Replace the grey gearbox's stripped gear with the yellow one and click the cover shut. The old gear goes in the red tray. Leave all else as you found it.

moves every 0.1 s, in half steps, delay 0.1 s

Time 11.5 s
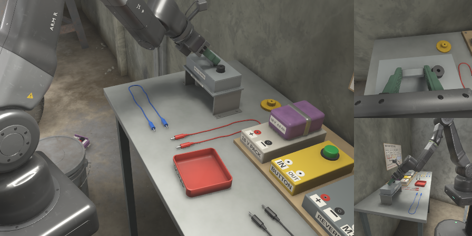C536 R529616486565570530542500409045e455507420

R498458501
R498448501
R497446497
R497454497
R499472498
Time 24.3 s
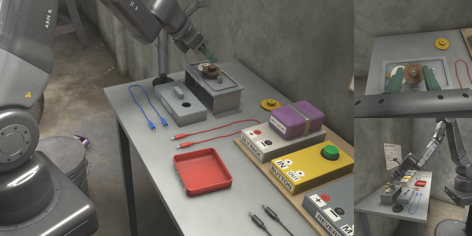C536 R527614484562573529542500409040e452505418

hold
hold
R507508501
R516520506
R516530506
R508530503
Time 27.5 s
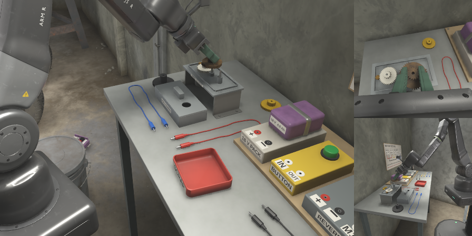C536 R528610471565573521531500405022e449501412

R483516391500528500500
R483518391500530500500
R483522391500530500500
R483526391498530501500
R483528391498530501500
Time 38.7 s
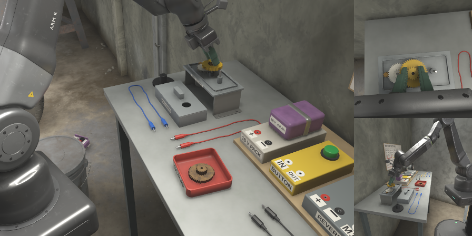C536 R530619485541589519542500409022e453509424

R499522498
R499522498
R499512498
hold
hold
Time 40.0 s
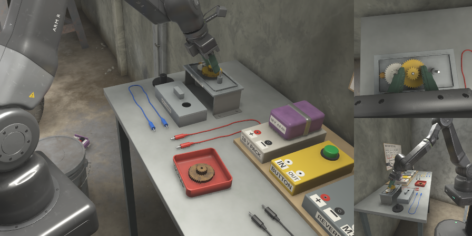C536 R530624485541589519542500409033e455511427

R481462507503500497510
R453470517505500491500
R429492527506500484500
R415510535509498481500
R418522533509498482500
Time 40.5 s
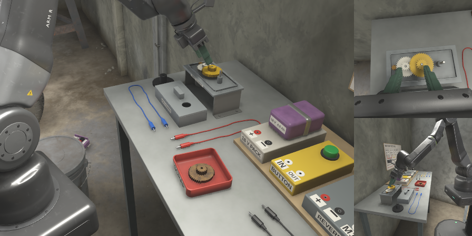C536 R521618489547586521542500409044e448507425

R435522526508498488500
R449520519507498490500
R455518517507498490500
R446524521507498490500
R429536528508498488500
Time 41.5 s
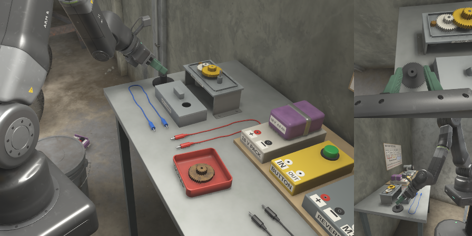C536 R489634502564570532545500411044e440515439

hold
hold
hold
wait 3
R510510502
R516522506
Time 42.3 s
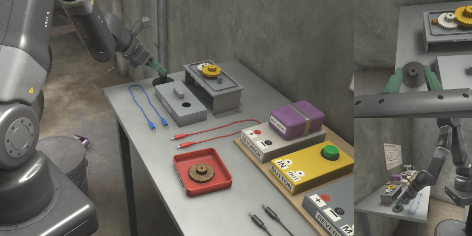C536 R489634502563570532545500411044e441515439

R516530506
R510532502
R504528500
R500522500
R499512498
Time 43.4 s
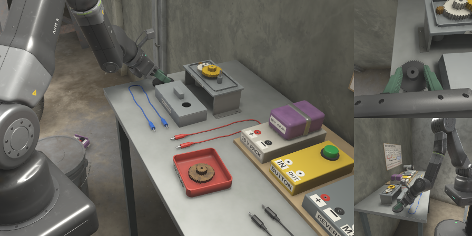C536 R492644504564570533545501411044e446522445

R499498498500500500460
hold
R501496497
R501482497
R499468498
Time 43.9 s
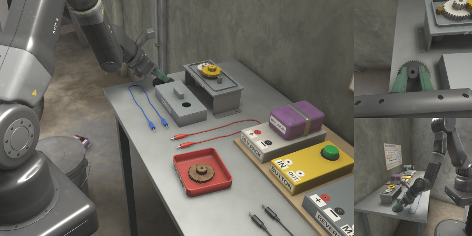C536 R492643504564570532545500411023e446522445

R498464496
R499468498
R499478498
hold
hold
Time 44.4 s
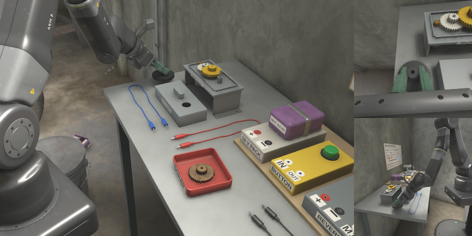C536 R492636504564570532545500411023e443517441

hold
R503476497
R506448493
R516424486
R529410478
R548414465500502500500
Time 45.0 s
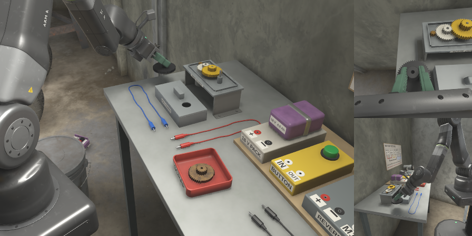C536 R493627503564570533545500411023e441511434

R562426454
R574444446499502498500
R581460442499504498500
R587476440
R588488437
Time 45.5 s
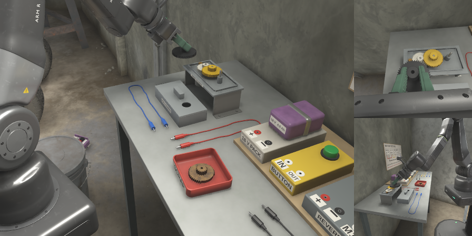C536 R511609491564570531544500410023e443502418

R585502436500502500500
R581514441
R561522456502502499500
R538524472
R516516486
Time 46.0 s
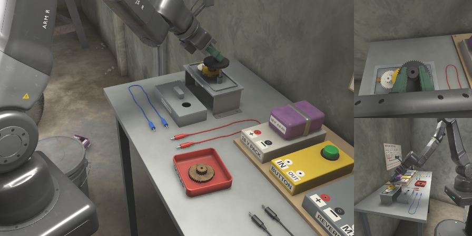C536 R533611476565570530542500409023e455503411

hold
R499498498
hold
R499500498
R497506499
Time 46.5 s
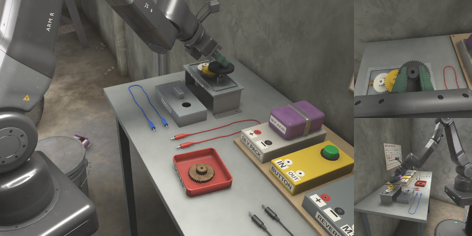C536 R535613474565570530542501409023e458504411

R498514501
R498518501
R497520499
R499522498
R499522498
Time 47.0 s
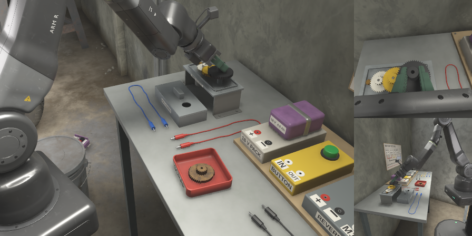C536 R535618474565570530542500409023e460506412

R499512498
hold
hold
R499502498498500501512
hold
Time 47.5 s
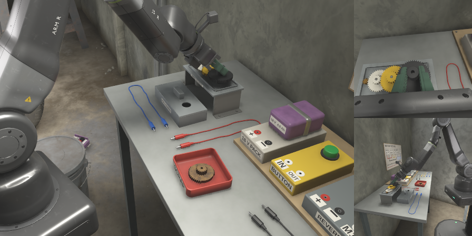C536 R535620474565570530542500409023e462507413

hold
hold
hold
hold
R497494499
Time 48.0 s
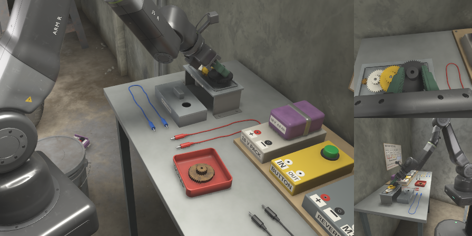C536 R535621474565570530542500409035e462507413

R497478499
R495462498500500500522
R488458497
R475466494
R447488491
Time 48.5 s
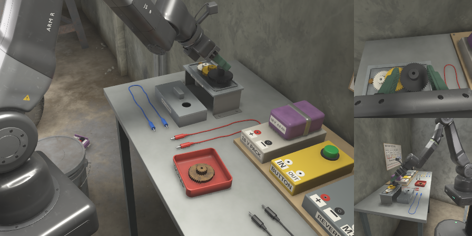C536 R533613474565570530542500409057e458504411

R423512485
R413528483
R410536482502500499500
R413544483
R420548484
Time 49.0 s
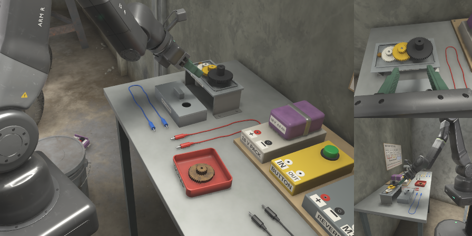C536 R512619470565569530542500409057e450501410

R440542490
R464532493
R484520494
hold
hold
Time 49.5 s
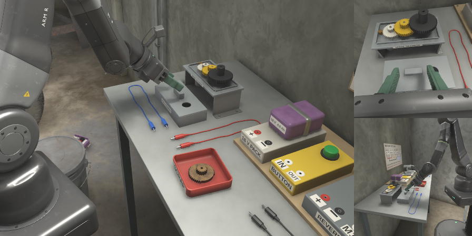C536 R501628468565570530542500409057e450503416

hold
R509510505
R517520508
R517528508
R511530504
R503528501
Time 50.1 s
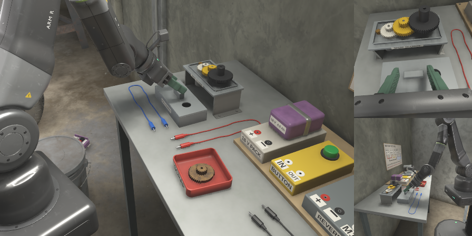C536 R504631470565570530542500409057e454506419

R500522500
R500512500
hold
hold
R498498496500500500460
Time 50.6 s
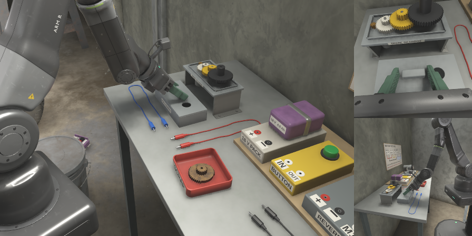C536 R504637470565570530542500409057e458510422

R499498498500500500460
R499498498500500500460
hold
R499500498500500500460
R499498498500500500490
R499496498500500500490
R499484498500500500490
R499470498
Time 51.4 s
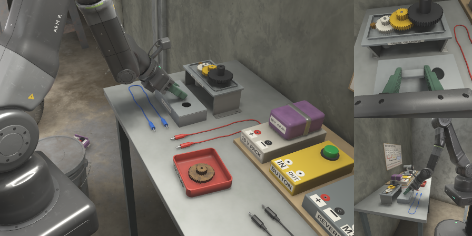C536 R505636470565570530542500409045e458510422

R497462499
R497464499
R499478498
hold
hold
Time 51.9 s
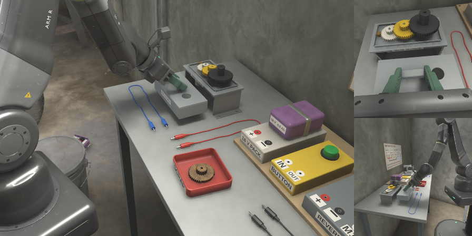C536 R504629470565570530542500409045e453505417

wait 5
R497500499
hold
hold
hold
R500474500
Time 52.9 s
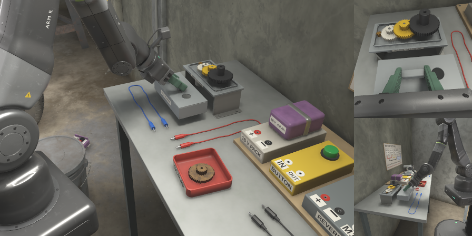C536 R504629470565570530542500409045e453505417

R503450501
R509424505
R518408511
R532404521
R545414530
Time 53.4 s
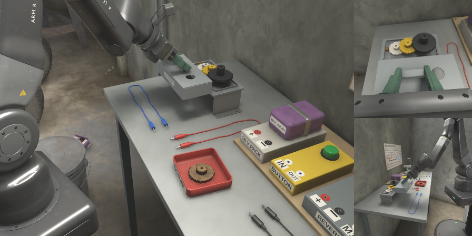C536 R508612472565570530542501409045e444499409

R562432539
R572452546
R575484547
R569510543
R545532525
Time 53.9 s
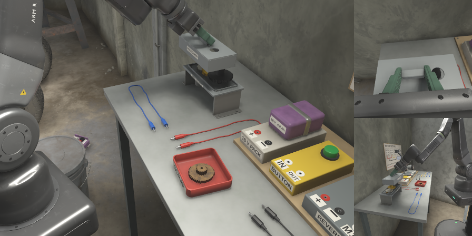C536 R525600484565570530542500409045e444499411

R517544508
R499546498500500500500
R497540497
R499526498
R499508498
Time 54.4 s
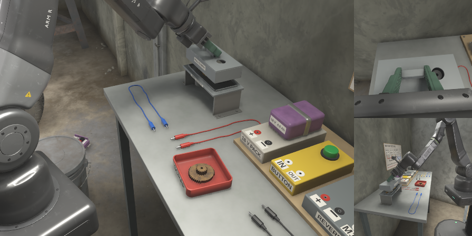C536 R529611486565570530542500409045e452505418

hold
hold
R499506498
R501514497
R501516497
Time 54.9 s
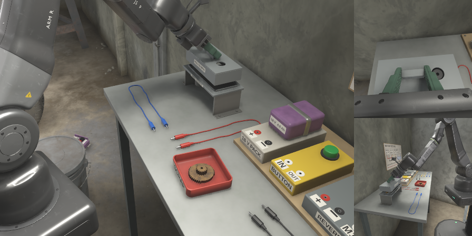C536 R529613486565570530542500409045e453506419

R499514498
R497510499
R499510498
R499508498
R499508498
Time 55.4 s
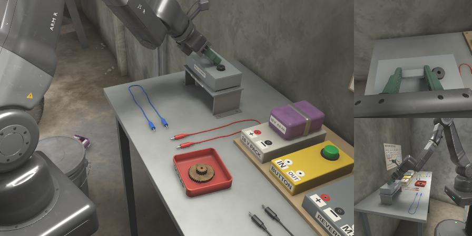C536 R529617486565570530542500409045e456508420

hold
hold
hold
R499506498
R500514500
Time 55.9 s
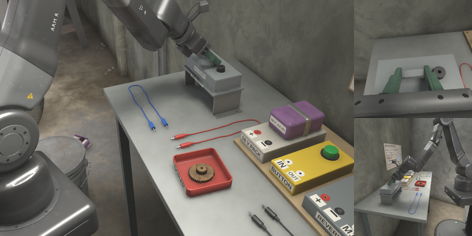C536 R529617486565570530542500409045e456508420

R500520500
R502526499
R503526501
hold
R500516500
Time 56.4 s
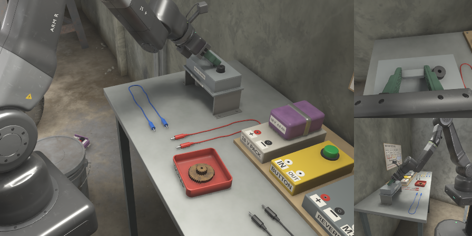C536 R529618486566569531542500409045e457509421

R500508500
R499500498
R499496498
R499494498
hold
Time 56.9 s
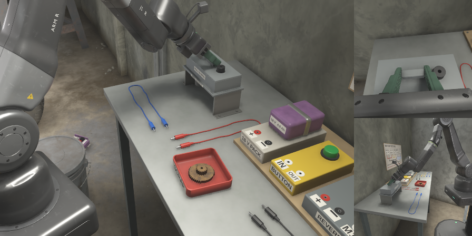C536 R529618486565570530542500409045e457508420

hold
R499494498500500500512
hold
hold
hold
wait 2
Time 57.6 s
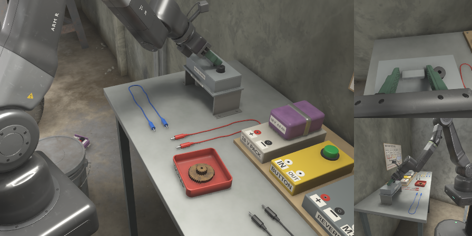C536 R530617486565570530542500409057e456508420

R497498499
R497478499
R497456497500500500533
R480444490499500503500
R459442479
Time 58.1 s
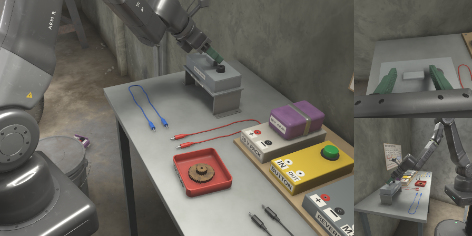C536 R529613486565570530542500409078e453506419

R435446469499500503500
R415454460497500503500
R406464455497502503500
R409476456497502503500
R429490465497500503500
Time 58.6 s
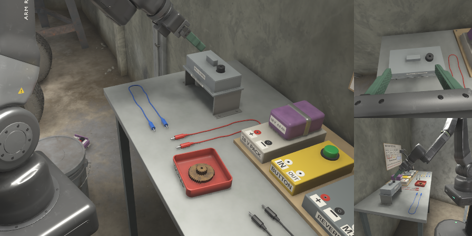C536 R514600479563572530542500409090e437496405

R449502475
R474506488
hold
hold
hold
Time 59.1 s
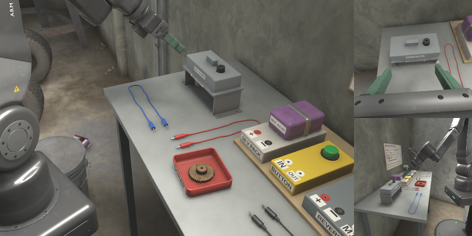C536 R499599473562573528542500409090e430493399

hold
hold
hold
hold
hold
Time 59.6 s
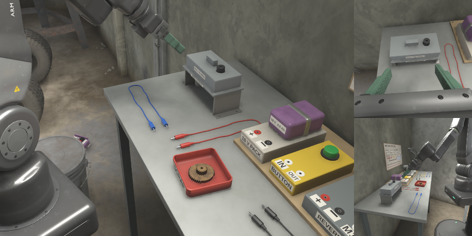C536 R500599473562573528542500409090e431493399

hold
hold
hold
hold
hold
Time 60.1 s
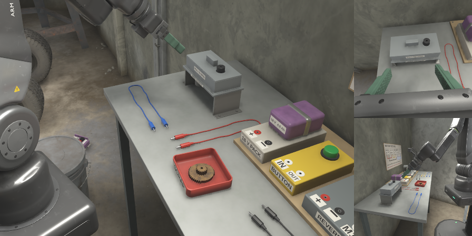C536 R500599473562573528542500409090e431493399

done
